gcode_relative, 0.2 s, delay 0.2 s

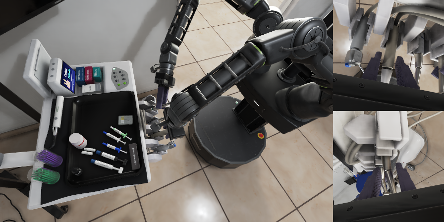R 584 -101 730, 43 74 -51, -59 -20 -78, 32. L 606 23 729, 3 -14 -99, -15 -98 13, 31. Camera 767 231 1364, -27 -41 -87, -91 40 10

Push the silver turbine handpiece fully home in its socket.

T1 G91 G1 X0.0 Y0.0 Z0.0 A0.0 B0.0 C0.0 S6.3
T2 G91 G1 X0.0 Y0.0 Z0.0 A0.0 B0.0 C0.0 S7.0
